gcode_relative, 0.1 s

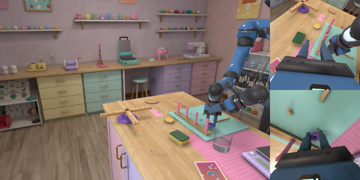R 619 83 39, 0 0 -100, -73 69 0, 29. L 717 177 195, 30 -75 -59, -93 -37 0, 40. Base. Camera 1385 828 594, -33 -89 -33, -94 35 -1

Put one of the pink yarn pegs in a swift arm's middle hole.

T1 G91 G1 X0.2 Y-0.2 Z10.5 A0.0 B0.0 C3.1 S0.0
T2 G91 G1 X-7.3 Y-1.7 Z-10.5 A-0.3 B0.0 C3.2 S40.3
